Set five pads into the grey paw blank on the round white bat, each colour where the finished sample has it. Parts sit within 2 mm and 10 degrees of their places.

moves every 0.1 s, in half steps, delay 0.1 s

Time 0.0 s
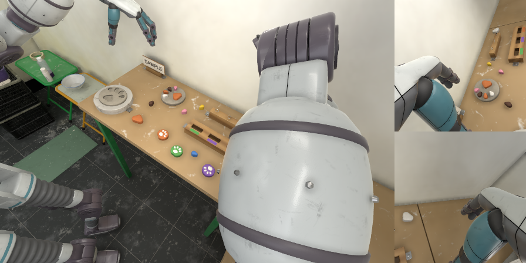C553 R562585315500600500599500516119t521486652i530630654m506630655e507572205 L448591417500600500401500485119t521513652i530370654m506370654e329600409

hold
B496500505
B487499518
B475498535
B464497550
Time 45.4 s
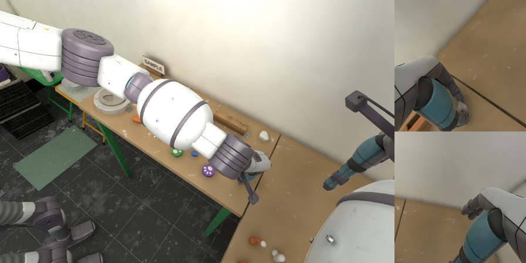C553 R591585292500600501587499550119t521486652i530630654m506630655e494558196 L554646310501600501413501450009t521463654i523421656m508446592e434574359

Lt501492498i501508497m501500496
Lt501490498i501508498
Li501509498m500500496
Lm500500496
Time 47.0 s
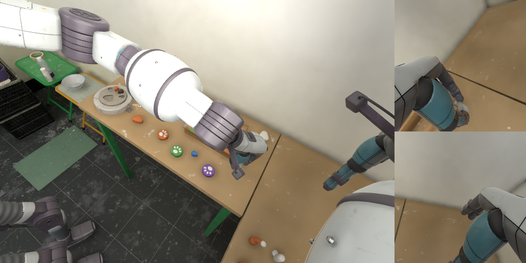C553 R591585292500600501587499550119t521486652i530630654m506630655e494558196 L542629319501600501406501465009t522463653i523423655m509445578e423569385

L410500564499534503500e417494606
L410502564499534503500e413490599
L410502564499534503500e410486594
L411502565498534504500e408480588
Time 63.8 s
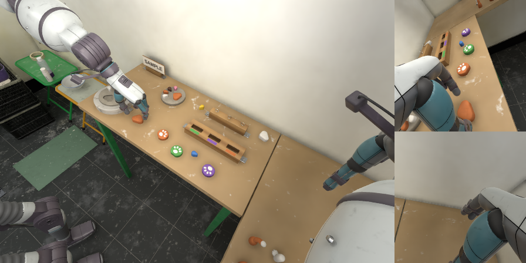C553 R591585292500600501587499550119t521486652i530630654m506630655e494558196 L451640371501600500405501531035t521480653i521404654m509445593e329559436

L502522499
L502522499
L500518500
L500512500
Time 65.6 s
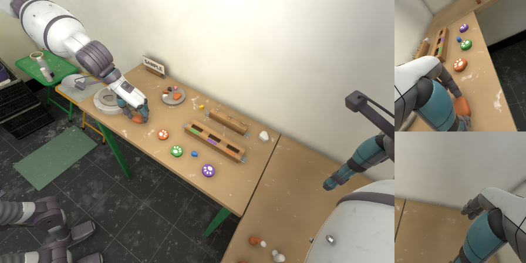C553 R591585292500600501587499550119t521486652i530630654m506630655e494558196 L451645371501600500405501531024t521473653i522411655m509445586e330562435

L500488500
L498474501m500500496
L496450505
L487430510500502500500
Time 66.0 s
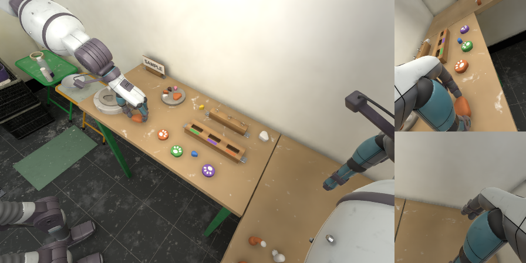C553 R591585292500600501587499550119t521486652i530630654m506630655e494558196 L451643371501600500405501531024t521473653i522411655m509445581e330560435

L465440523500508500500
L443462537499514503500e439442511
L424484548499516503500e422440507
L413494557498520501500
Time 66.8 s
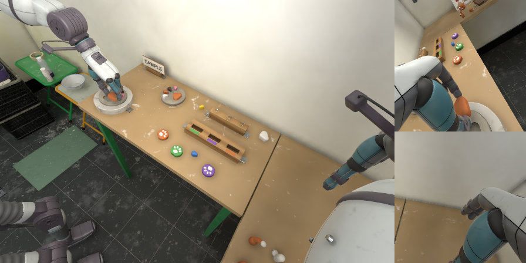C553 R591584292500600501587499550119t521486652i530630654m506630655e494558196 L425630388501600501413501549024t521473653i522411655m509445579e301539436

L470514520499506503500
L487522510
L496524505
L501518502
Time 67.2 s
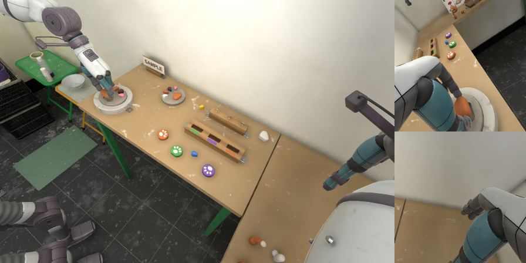C553 R591585292500600501587499550119t521486652i530630654m506630655e494558196 L417633393501600500416501554024t521473653i522411655m509445579e295536434

L500510500
hold
L499500498500502500500t502491498m500499499
hold
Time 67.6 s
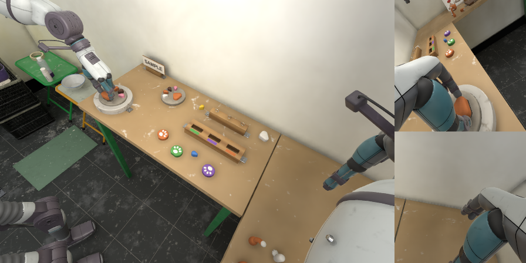C553 R591585292500600501587499550119t521486652i530630654m506630655e494558196 L417635393500600500416500554024t521473653i522411655m509445579e295537435

hold
L503500501500498500500
L504502502
L503504501
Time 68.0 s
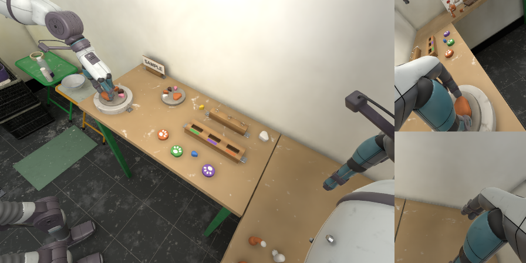C553 R591585292500600501587499550119t521486652i530630654m506630655e494558196 L417635393500600500416500554024t522472653i522411655m509444578e296537435

L502506499
L500508500
L500508500
L500506500
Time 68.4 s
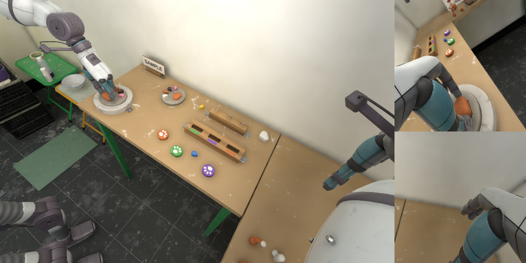C553 R591585292500600501587499550119t521486652i530630654m506630655e494558196 L417636393500600500416500554024t522472653i522411655m509444578e296538435

L500506500
hold
hold
hold
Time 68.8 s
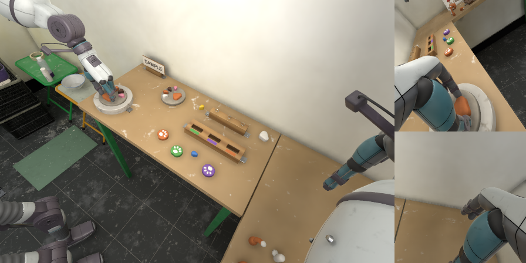C553 R591585292500600501587499550119t521486652i530630654m506630655e494558196 L417637393500600500416501554025t522473653i522411655m509444578e297538435

Lt500496499i501505499
Lt500501500i500501500
Li500499500
hold
Lt501500500i500499500
Lt500501500i500498500
Lt500505500i499494500m500500501
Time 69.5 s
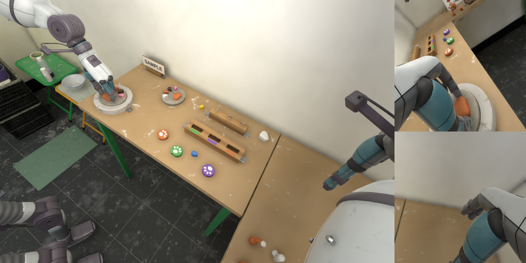C553 R591585292500600501587499550119t521486652i530630654m506630655e494558196 L417637393500600500416501554027t522474653i522410655m509444578e297538435

Lt499506500i499492500m500501506
Li499492499m500502509
Lm500502509
Li500501500m500500507
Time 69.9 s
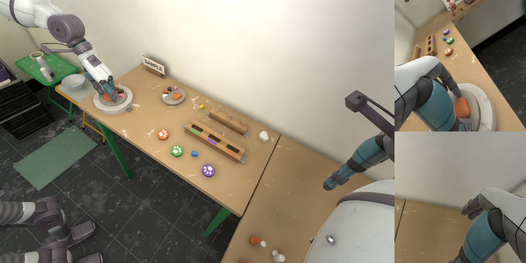C553 R591585292500600501587499550119t521486652i530630654m506630655e494558196 L417638393500600500416500554036t522480653i521401654m509446586e297538435

L500498500m500499505
L500494500m500499504
L500488500
L499470498
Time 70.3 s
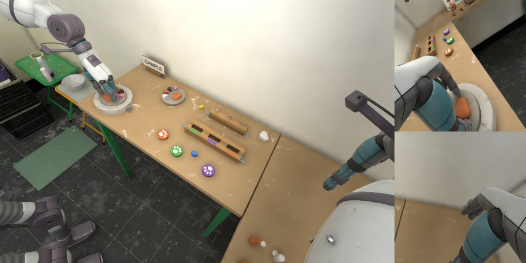C553 R591585292500600501587499550119t521486652i530630654m506630655e494558196 L417637393500600500416500554036t521480653i521403655m509446592e296538435

L498444497
L495422484t500504500i500496500
L489414467t500508500i500493500
L485420451t500508500i500492500
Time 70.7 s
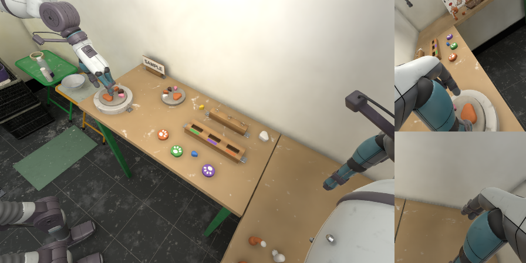C553 R591585292500600501587499550119t521486652i530630654m506630655e494558196 L417623391501600500416501554039t521482653i521401655m509446593e292533434

L480436444
L485458451500500500500i500498500
L490480468
L496496486
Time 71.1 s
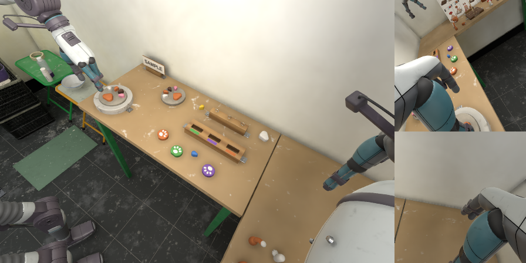C553 R591585292500600501587499550119t521486652i530630654m506630655e494558196 L413611381501600501416500554048t521489653i521395655m509446593e289530433

hold
L500500500
hold
hold
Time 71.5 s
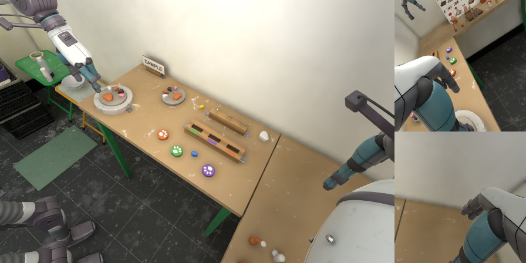C553 R591585292500600501587499550119t521486652i530630654m506630655e494558196 L413611379501600500416500554049t522489653i521395655m509446593e289530433

hold
hold
hold
hold
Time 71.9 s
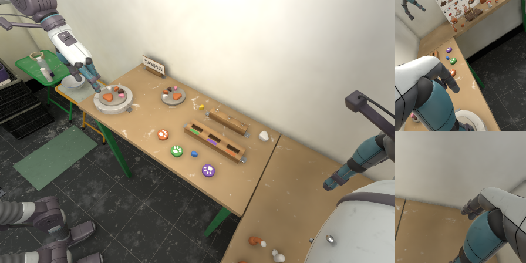C553 R591585292500600501587499550119t521486652i530630654m506630655e494558196 L413611379501600500416500554049t522489653i521395655m509446593e289530433

hold
hold
hold
hold
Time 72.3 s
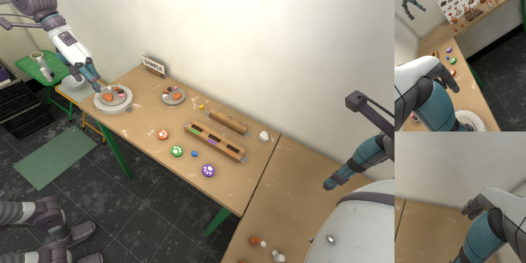C553 R591585292500600501587499550119t521486652i530630654m506630655e494558196 L413611379501600500416500554049t522489653i521395655m509446593e289530433

done
